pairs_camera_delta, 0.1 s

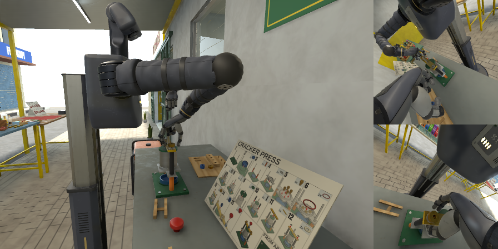R -67 83 849, -1 98 18, -99 -3 12, 43, tips 14 18 124, 24 75 125, 6 77 125, -10 40 60, -22 40 55. L -112 -79 1212, -1 98 17, 10 -17 98, 20, tips 16 -22 107, 17 -72 108, 6 -43 74, -10 -40 66, -21 -39 60. Base. Camera 466, 1 -98 -17

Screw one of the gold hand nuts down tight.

R: position x=-2 y=+0 z=+0 rotation rx=+0.3 ry=-26.6 rz=-4.7 grip=-1 thumb thumb_x=+0 thumb_y=+0 thumb_z=+0 index index_x=+1 index_y=+1 index_z=+0 middle middle_x=+0 middle_y=-1 middle_z=+0 ring ring_x=+0 ring_y=-1 ring_z=+3 little little_x=+0 little_y=+0 little_z=+3 | L: position x=-1 y=+0 z=+0 grip=-1 thumb thumb_x=+0 thumb_y=+0 thumb_z=-1 index index_x=-1 index_y=+0 index_z=+0 middle middle_x=+0 middle_y=+0 middle_z=+0 ring ring_x=+0 ring_y=+0 ring_z=+0 little little_x=+1 little_y=+0 little_z=-1 | base forward=+0 left=+0 turn_left=+0.0
